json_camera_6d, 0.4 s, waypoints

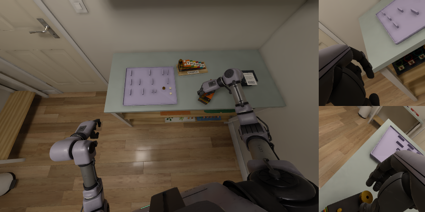R 326 -81 780, 0 35 94, -100 9 -4, 31, tips 15 24 124, 23 70 126, 5 70 125, -11 40 66, -27 38 59. L -359 142 629, 0 36 93, 15 92 -36, 15, tips 15 -25 109, 23 -67 109, 5 -43 74, -11 -40 66, -27 -38 59. Base. Head -17 69. Camera 784, 0 -36 -93
{"right": {"position": [0.326, -0.081, 0.780], "rotation": [0.096, 0.931, -0.352, -0.995, 0.090, -0.035], "gripper": 0.031, "thumb": [0.015, 0.024, 0.124], "index": [0.023, 0.070, 0.126], "middle": [0.005, 0.070, 0.125], "ring": [-0.011, 0.040, 0.066], "little": [-0.027, 0.038, 0.059]}, "left": {"position": [-0.359, 0.142, 0.629], "rotation": [0.989, -0.136, 0.054, 0.146, 0.922, -0.359], "gripper": 0.015, "thumb": [0.015, -0.025, 0.109], "index": [0.023, -0.067, 0.109], "middle": [0.005, -0.043, 0.074], "ring": [-0.011, -0.040, 0.066], "little": [-0.027, -0.038, 0.059]}, "base": [0.000, 0.000, 0.000], "head": [-0.299, 1.201]}

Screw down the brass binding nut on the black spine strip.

{"right": {"position": [0.326, -0.077, 0.787], "rotation": [0.208, 0.912, -0.354, -0.978, 0.194, -0.077], "gripper": 0.031, "thumb": [0.015, 0.024, 0.124], "index": [0.022, 0.070, 0.126], "middle": [0.005, 0.069, 0.125], "ring": [-0.011, 0.040, 0.066], "little": [-0.027, 0.038, 0.059]}, "left": {"position": [-0.359, 0.142, 0.629], "rotation": [0.989, -0.136, 0.052, 0.146, 0.922, -0.360], "gripper": 0.015, "thumb": [0.015, -0.025, 0.109], "index": [0.023, -0.067, 0.109], "middle": [0.005, -0.043, 0.074], "ring": [-0.011, -0.040, 0.066], "little": [-0.027, -0.037, 0.059]}, "base": [0.000, 0.000, 0.000], "head": [-0.296, 1.201]}
